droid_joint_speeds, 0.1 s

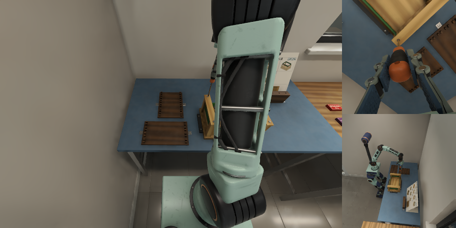R joints -16 27 -36 81 16 78 98, 540 -81 318, -1 0 -100, -88 48 1, 31. Torso joints 368. Base. Head 0 53. Camera -7 135 689, 61 0 -79, 0 -100 0

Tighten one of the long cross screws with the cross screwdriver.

[-0.25, 0.09, -0.41, 0.02, 0.23, 0.05, 1.98, 0.84, 0.000, 0.000, 0.000, 0.00, 0.00, 0.00]
